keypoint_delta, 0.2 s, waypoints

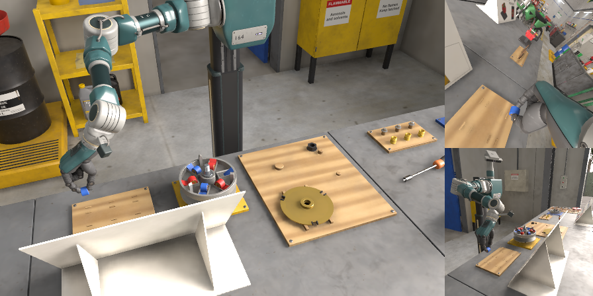R -392 713 752, 0 100 0, -95 0 -30, 3, tips 15 33 124, 16 59 125, 7 44 65, -10 41 57, -21 40 52. Base. Camera 1670, -2 62 79, 100 3 0

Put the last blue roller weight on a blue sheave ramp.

R527454504494501501504501502t505533484i507467482m500500499r500500500l500500500
